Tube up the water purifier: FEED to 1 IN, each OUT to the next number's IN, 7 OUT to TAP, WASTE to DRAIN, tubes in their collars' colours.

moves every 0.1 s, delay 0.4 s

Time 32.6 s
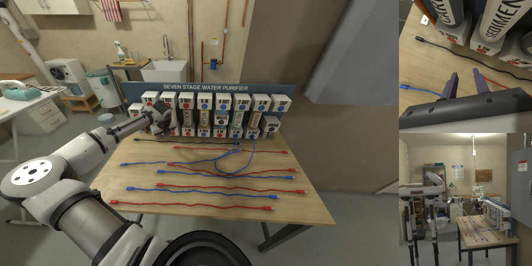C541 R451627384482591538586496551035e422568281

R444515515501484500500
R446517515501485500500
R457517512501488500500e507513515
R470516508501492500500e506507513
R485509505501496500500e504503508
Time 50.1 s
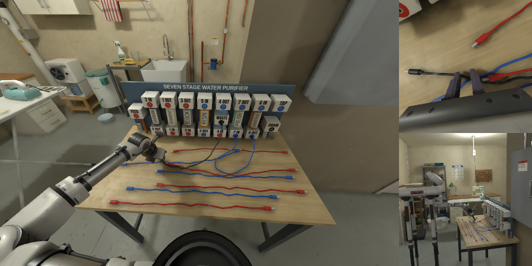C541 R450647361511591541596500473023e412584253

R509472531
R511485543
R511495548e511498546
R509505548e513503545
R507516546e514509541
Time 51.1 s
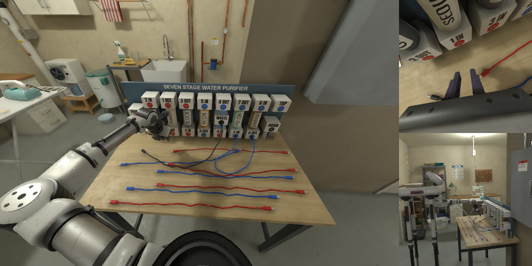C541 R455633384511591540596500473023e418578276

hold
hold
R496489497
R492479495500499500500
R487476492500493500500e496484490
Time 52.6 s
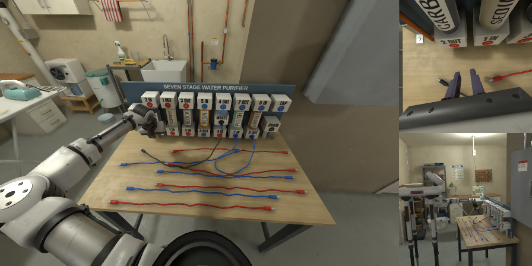C541 R442628382494591542599500513023e417572272

R479509491499480500500e500498499
R480512492500480500500
R482514493500480500500
R485518495500480500500
R489519497500481500500
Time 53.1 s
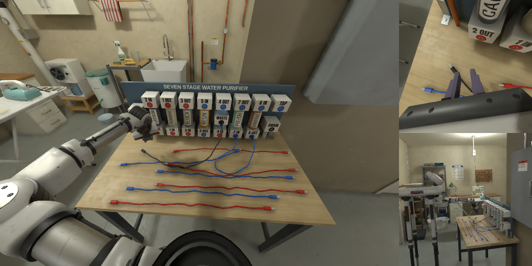C541 R431629377480591538588500547023e417568269

R493518498500485500500e503505511
R496514500500491500500
R497508500500496500500
hold
hold
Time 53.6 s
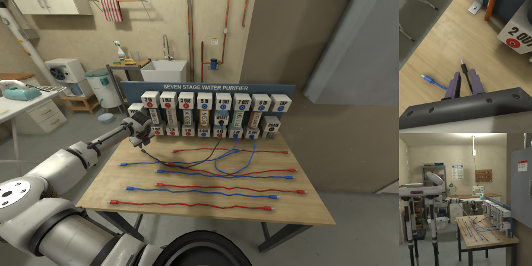C541 R424636374470591529569500572023e417571271

hold
R498506502500499500500
R495513504499497500500
R496519503
R498520501500498501500
R499518500
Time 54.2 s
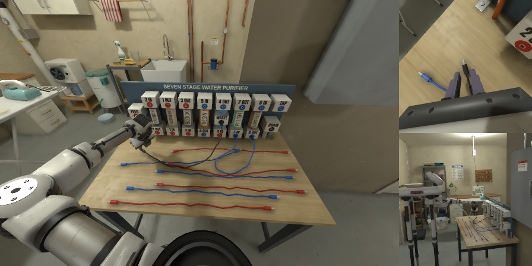C541 R422640374467591527562499578023e417572273

R500513500
R500508500e500501500
hold
hold
hold
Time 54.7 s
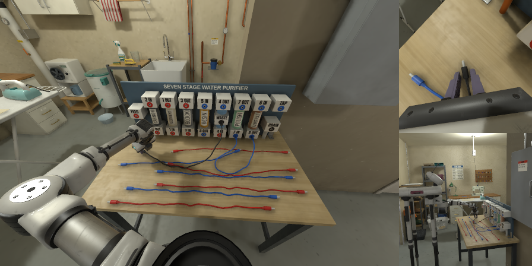C541 R421649375466591525560500580023e418577275

R500501500500500500477
hold
hold
hold
hold
hold
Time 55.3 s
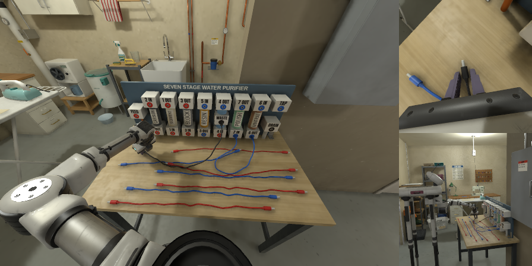C541 R421650375465590525560500580022e418577275

R503496500499501499500
R507486498
R518475496500503500500
R532469494500506500500e501481497
R544469493500508500500e503478500
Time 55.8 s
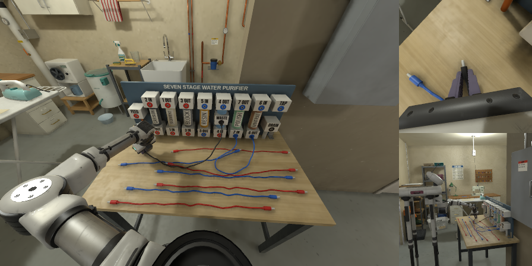C541 R421650375466590525560500580013e418577275

R550473493500509500500e504482503
R552478493500509500500e505485506
R554482494500509500500e507486510
R555485494500509500500e508489513
R556487494500509500500e509492516
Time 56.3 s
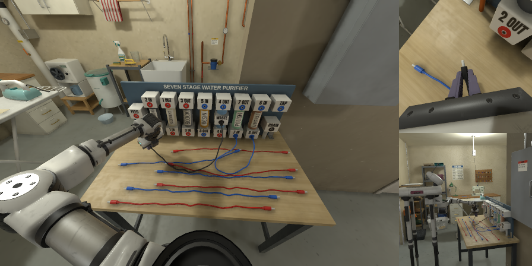C541 R433638373468591527566500575013e418570274

R556488495500508499500e511493519
R556490495500508499500e513491521
R557491495499509500500
R557492495499509500500
R557494496500509499500e520496528
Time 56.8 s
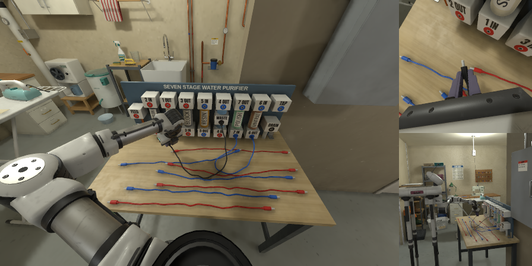C541 R463628369473590533578500563013e422564279

R557494496500509499500e522495528
R557494496500508500500e525495530
R558495496500508500500e528497531
R558496497500509500500e531497531
R558497497500509499500e533498530
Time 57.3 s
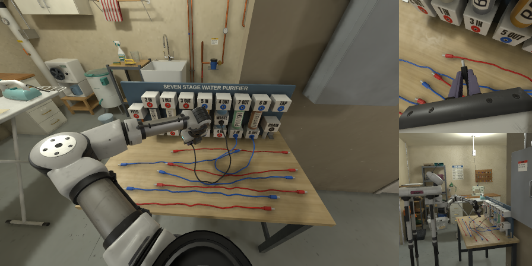C541 R492624366479591536586500550013e430560292

R557497497500509499500e536498529
R557498497500509500500e538499528
R557498497500509500500e541501527
R558498498500509500500e542502525
R558499498500508499500e542501522
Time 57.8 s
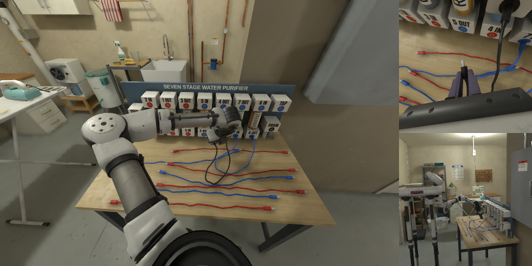C541 R521622364484591539593500537013e445558308

R558499499500508499500
R557500500501509499500
R557501501501509500500e546504515
R557501502500509500500e549504513
R558501504500509500500e548504510
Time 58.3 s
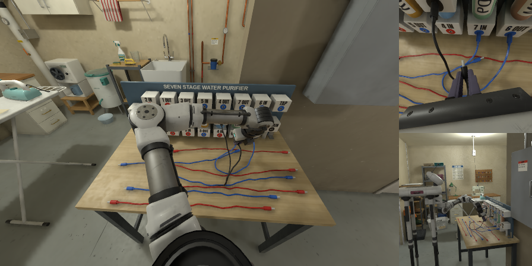C541 R551621363490591541597500522013e466558321

R557502508500509499500e548508508
R555503514501509499500e546508505
R551503522500508499500
R544505531500508500500
R532506534500506500500
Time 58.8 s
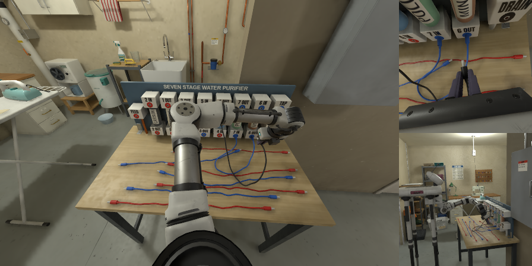C541 R580622364497591542600501507013e490561328

R517505531501504499500
R506503523
hold
hold
hold
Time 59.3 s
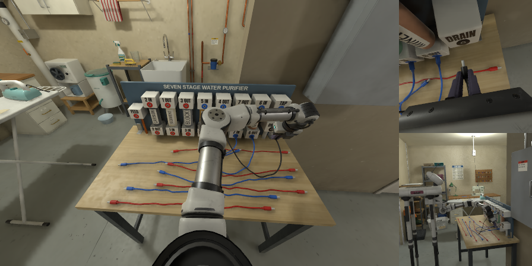C541 R602624377502591542600501494013e513567330

hold
R502497505500499501500e506496498
R504496510e511497498
R504498511e509499498
R502502509
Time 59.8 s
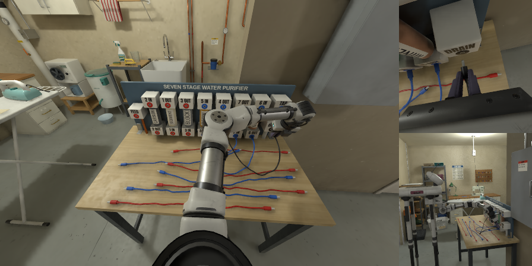C541 R603624381503590542600500493013e515569330

R500502509
R500500510501500500500
R499500512502500500500
R497500515503500499500
R497501514503500499500
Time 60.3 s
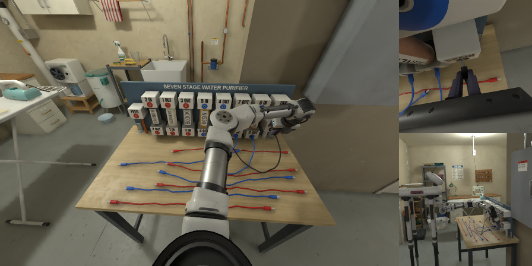C541 R604624385502591542600501494013e518568329

R496501514504500500500
R495501515505499500500
R495501516
R494501518505499499500
hold
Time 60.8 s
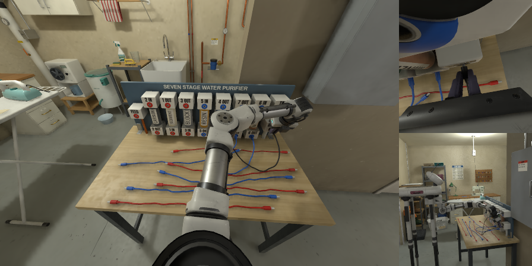C541 R604624388503590543600500493013e519570330

R496500509502498500500
R499499502500498501500
R500499500499499501500
R500499498
R499499499500499500500
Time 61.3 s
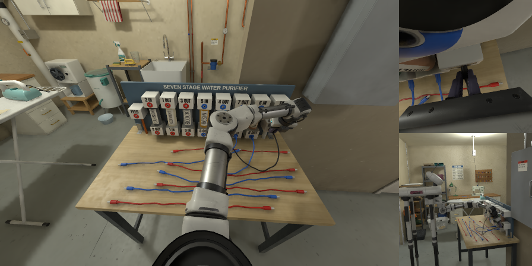C541 R604624390504590544600500492013e519570330

R499499499
hold
hold
R500500500500500500500
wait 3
R500500499500500500510
hold
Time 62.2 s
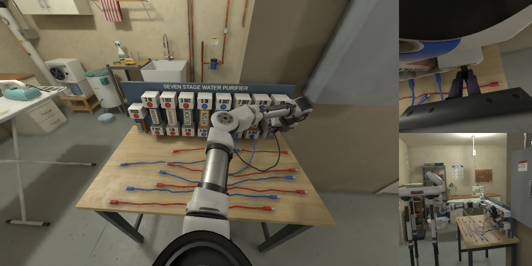C541 R605624389503590543600500493013e519570329

hold
hold
R500496498
R500488491
R499480483499502500500
R500475477499508500500
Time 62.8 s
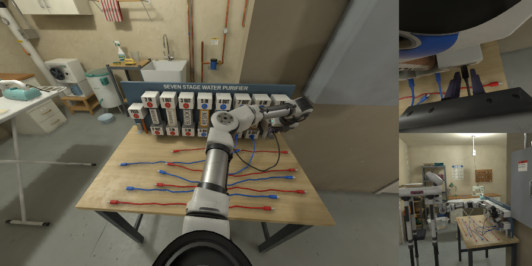C541 R605624389503590543600500493023e520570329

R500475475500514500500
R500477473500518500500e479485500
R500479473500519500500e479485499
R501481472500519500500
R501483471499519500500
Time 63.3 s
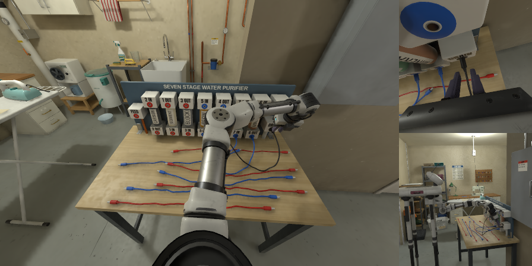C541 R605616381506590542599500486023e516566329

R501484471499519501500
R501486470500519501500
R502490468500519500500e486496499
R502497467499519500500
R503506469499519500500
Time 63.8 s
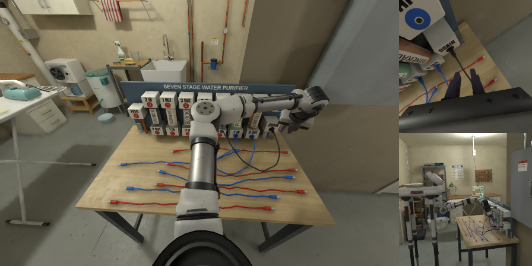C541 R605606368518590539591500457023e506560329

R503516471499519500500
R503522474500519500500
R502525477500519500500e490516503
R501528480500519500500e491518503
R501530483499519500500e492521503
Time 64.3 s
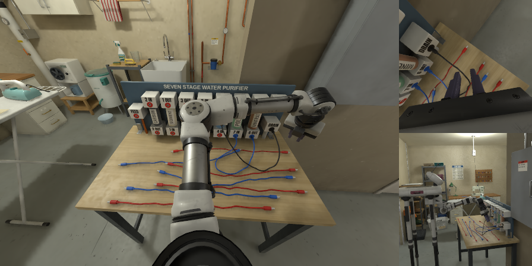C541 R606604351530591529569500427023e499560329

R501531485499519500500e494524503
R501531486500519500500e494522502
R500531486500519500500e494521501
R500532487500519500500
R501531489500519500500
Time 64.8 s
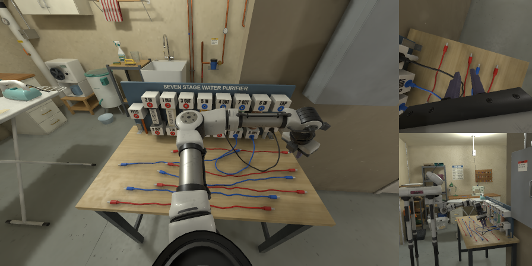C541 R606618340538591517541500409023e494570331

R502530491500518500500
R502525494500513500500
R502517497500508500500
R501508499
hold
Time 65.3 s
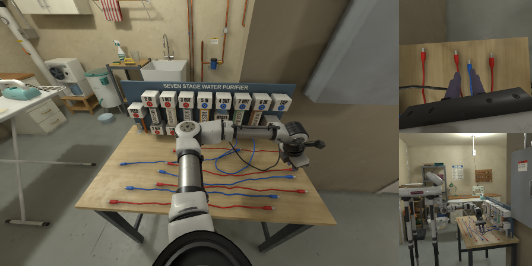C541 R607631334542591505511500401023e492581331

hold
R503506499e503500500
R505513499500501501500e505504500
R504519499e505508500
R502521499500501500500e503509500
R501518499
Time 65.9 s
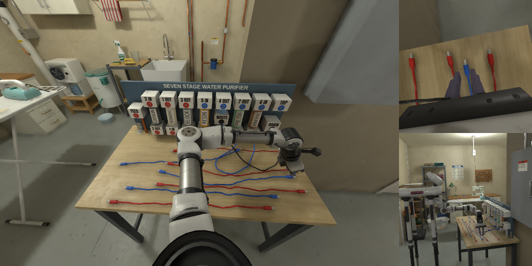C541 R607639332542591499498500400023e492586331

R500512500
R500506500
hold
hold
R500501500500500500477
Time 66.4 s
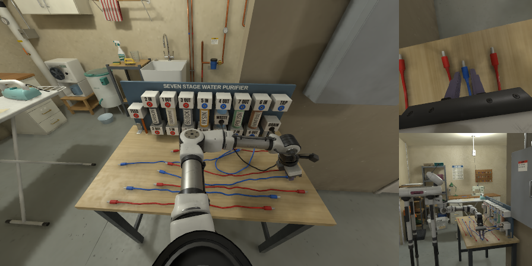C541 R609647332542591499496500400023e494590331

hold
hold
hold
hold
hold
R500499501
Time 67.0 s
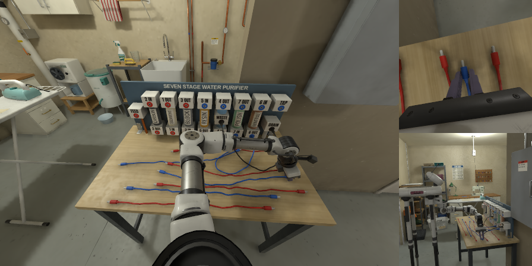C541 R609649332542591498496500400014e494591331

R498491501500498500500
R497482502500496500500
R497473503500490500500
R497469504500484500500e498477502
R498466506500481500500
R499466508500480500500
R500467510500480500500
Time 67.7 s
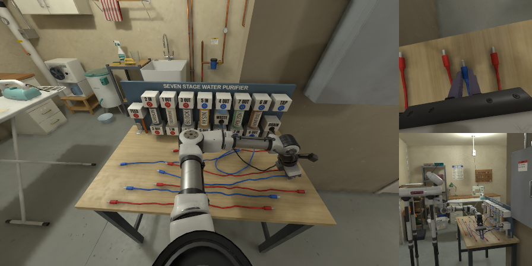C541 R608646332542591500499500400013e493589331

R500468511500481500500
R500468512500481500500e507476499
R499468512500481500500e508474498
R498468514500481500500e507474497
R496470514500481500500
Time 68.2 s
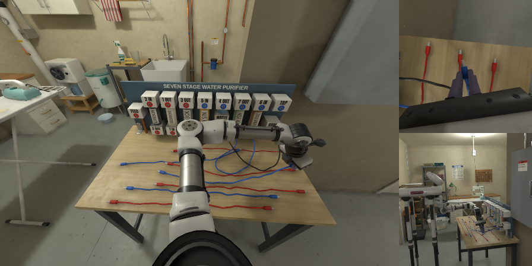C541 R607629336540591513530500405013e494578331

R496469516500480500500
R495470516500480500500
R495471518500481501500
R495472520500481501500e510479495
R496474522500480500500e512481495
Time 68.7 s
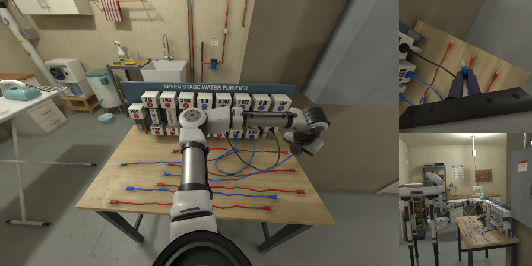C541 R607615342534591524558500418013e497567330

R497477524500480500500e512484495
R497480526500481500500e514486495
R497482528500481500500
R497485531501481500500
R498488532501481500500
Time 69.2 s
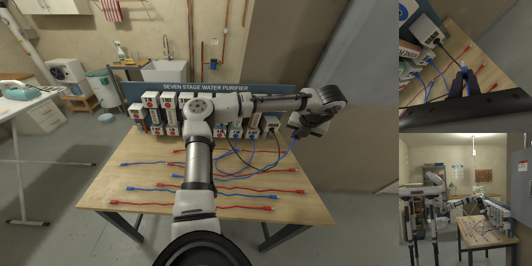C541 R604599352522591535584500446013e502557328

R499493534500481500500
R499497534500483500500
R499501531500489500500e519501498
R500503526e512500498
R501501516e507501499
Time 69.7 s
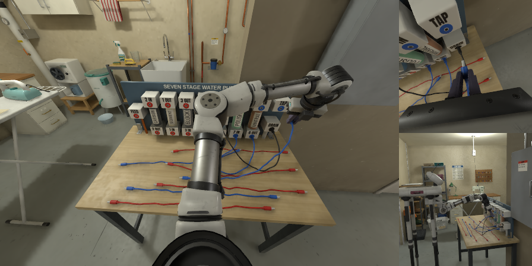C541 R603590367509591541597500477013e510552326

hold
hold
R500500499
R500500500
R503499504
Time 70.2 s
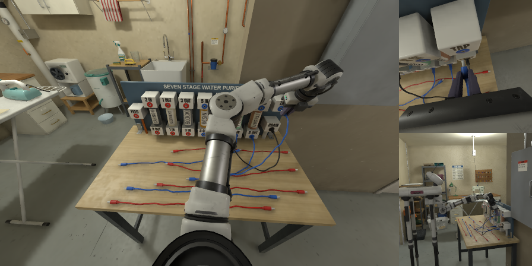C541 R603590381502591541600500494013e519553325

R505498508501500500500
R504500510
R502502510
R500502509
R500500509
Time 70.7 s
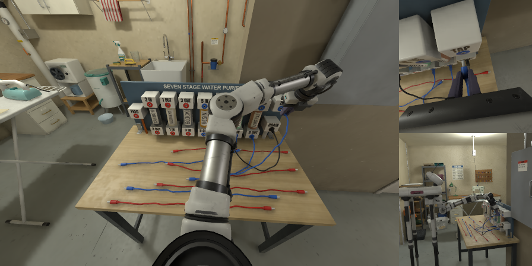C541 R603590381503591542600500493013e519553325

R499500511501500500500
R498500513503500500500
R497501513
R496501512503500499500
R496501513504500499500
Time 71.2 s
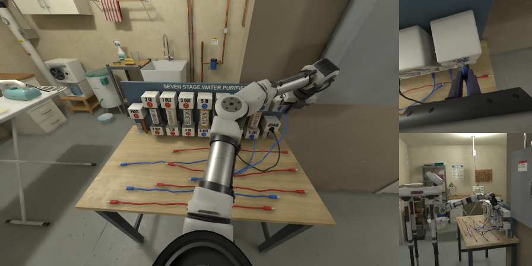C541 R604590386503591542600500493013e523555325

R495501514
R495501515504499500500
hold
R497500507502498500500
R500499500500498501500
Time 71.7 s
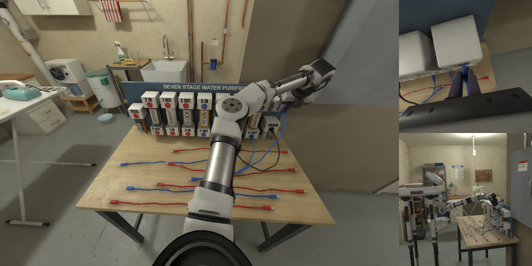C541 R604590389504590543600500492013e523556325

R500499498499498501500
R500499497499499500500
R500499497
hold
hold
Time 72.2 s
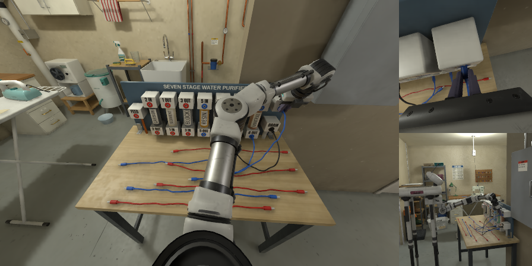C541 R605590389503590543600500493013e523556325

R500499499500500500500
hold
hold
hold
R500500500
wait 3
R500500500500500500510
hold
hold
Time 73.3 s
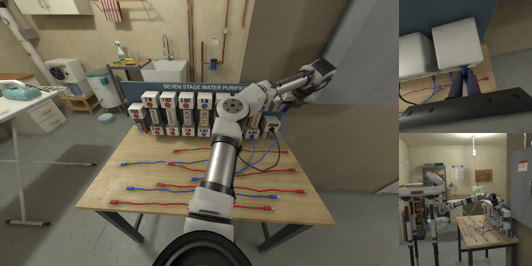C541 R605590389503590543600500493013e524556325

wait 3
R500498498
R498490491499500500500
R494481482499498500500
R484476472499493500500
R474477465500487501500e474479497
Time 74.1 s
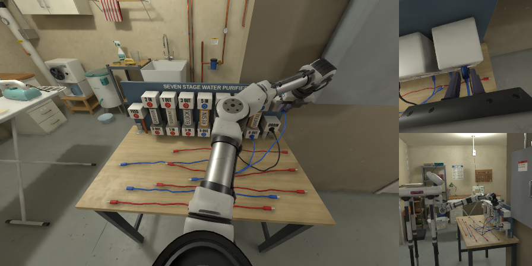C541 R605590389503590543600500493023e523556325

R465483462500483501500e467480497
R459491462500481500500e464485498
R455498465499481500500e461488497
R453503467499481500500
R452508469499480500500
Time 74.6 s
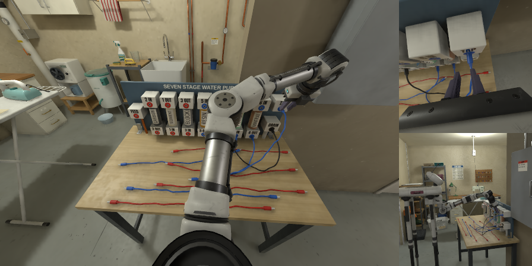C541 R599582379499590543600500502023e517550324

R451513472499480500500
R451518475499480500500e462500495
R451521477499480501500e463500494
R451523478499480501500e462502493
R452525479499480500500
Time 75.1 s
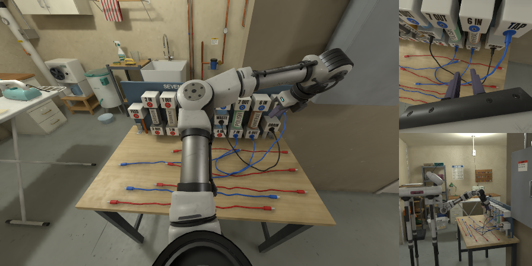C541 R576581361486590541594499535023e497544323

R452527480499480500500
R453527481500481500500
R453528482500481500500e465508489
R454529482499481500500e466507487
R455530483499480500500
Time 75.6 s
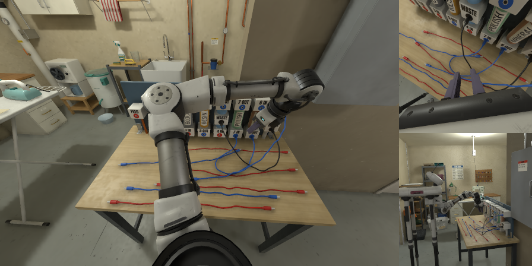C541 R554590350474590534579500561023e478545320

R456532484499481500500
R457533485500481500500
R458535485500481501500
R461537487500481501500e474509484
R463539488500481500500e479497481
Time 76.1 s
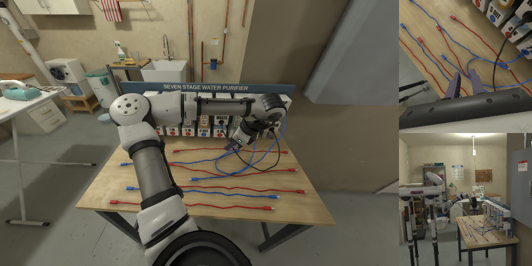C541 R528606340464591522551499586023e460550314

R466542490500481500500e481500484
R470542492500482500500e484511490
R479536495499486500500e488516496
R488526498500491500500
R495513499
